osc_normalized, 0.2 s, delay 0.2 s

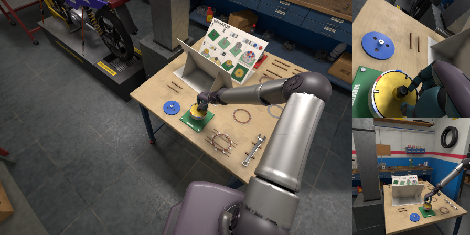R 599 238 107, -1 0 -100, 65 76 0, 12, tips 15 28 124, 15 67 125, 7 43 74, -10 40 66, -21 39 60. Base. Camera 9 178 912, 50 18 -85, 34 -94 0

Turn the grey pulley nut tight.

[-0.097, 0.008, 0.005, 0.000, 0.000, 0.000, 0.77, 0.000, 0.000, 0.000, 0.005, 0.013, 0.002, 0.000, 0.000, 0.000, 0.000, 0.000, 0.000, 0.000, 0.000, 0.000, 0.000, 0.000, 0.000]
